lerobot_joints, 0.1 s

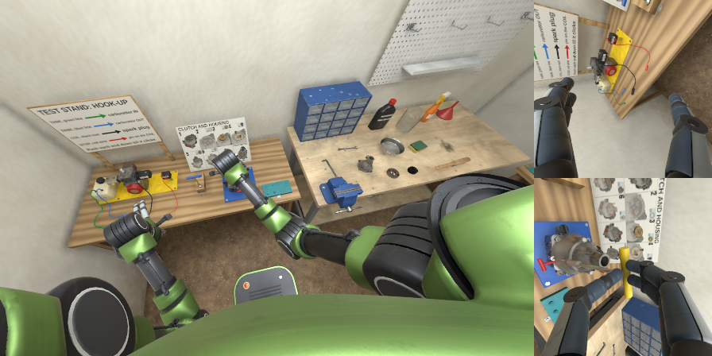R joints -33 20 91 -7 -99 28, 637 58 1143, 81 5 -58, 58 4 81, 4, tips 0 -8 144, 12 12 146, -12 13 145. L joints 26 -15 134 0 -109 0, 425 386 1147, 69 33 -65, -58 -28 -76, 126, tips 0 75 145, 12 -74 147, -12 -74 147. Torso joints 842. Base. Head -12 58. Camera 100 -13 1834, 52 -11 -85, -21 -98 0
{"right_j1.pos": -33.0, "right_j2.pos": 19.8, "right_j3.pos": 91.3, "right_j4.pos": -7.3, "right_j5.pos": -98.5, "right_j6.pos": 27.5, "right_grip.pos": 3, "right_thumb_x.pos": 0.0, "right_thumb_y.pos": -8.5, "right_thumb_z.pos": 143.6, "right_index_x.pos": 11.5, "right_index_y.pos": 11.9, "right_index_z.pos": 145.7, "right_middle_x.pos": -11.5, "right_middle_y.pos": 12.6, "right_middle_z.pos": 145.3, "left_j1.pos": 25.6, "left_j2.pos": -15.2, "left_j3.pos": 134.3, "left_j4.pos": 0.1, "left_j5.pos": -109.3, "left_j6.pos": 0.1, "left_grip.pos": 100, "left_thumb_x.pos": 0.0, "left_thumb_y.pos": 75.2, "left_thumb_z.pos": 145.4, "left_index_x.pos": 11.5, "left_index_y.pos": -74.1, "left_index_z.pos": 146.5, "left_middle_x.pos": -11.5, "left_middle_y.pos": -74.1, "left_middle_z.pos": 146.5, "t1.pos": 842.3, "forward.pos": 0.0, "left.pos": 0.0, "turn_left.pos": 0.0, "pan.pos": -11.9, "tilt.pos": 58.1}

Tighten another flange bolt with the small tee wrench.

{"right_j1.pos": -33.0, "right_j2.pos": 19.8, "right_j3.pos": 91.2, "right_j4.pos": -7.3, "right_j5.pos": -98.5, "right_j6.pos": 27.5, "right_grip.pos": 19, "right_thumb_x.pos": 0.0, "right_thumb_y.pos": -21.8, "right_thumb_z.pos": 145.2, "right_index_x.pos": 11.5, "right_index_y.pos": 20.5, "right_index_z.pos": 146.7, "right_middle_x.pos": -11.5, "right_middle_y.pos": 21.1, "right_middle_z.pos": 146.3, "left_j1.pos": 25.6, "left_j2.pos": -15.2, "left_j3.pos": 134.3, "left_j4.pos": 0.1, "left_j5.pos": -109.3, "left_j6.pos": 0.1, "left_grip.pos": 100, "left_thumb_x.pos": 0.0, "left_thumb_y.pos": 75.2, "left_thumb_z.pos": 145.4, "left_index_x.pos": 11.5, "left_index_y.pos": -74.1, "left_index_z.pos": 146.5, "left_middle_x.pos": -11.5, "left_middle_y.pos": -74.1, "left_middle_z.pos": 146.5, "t1.pos": 842.3, "forward.pos": 0.0, "left.pos": -0.1, "turn_left.pos": 0.0, "pan.pos": -11.9, "tilt.pos": 58.1}
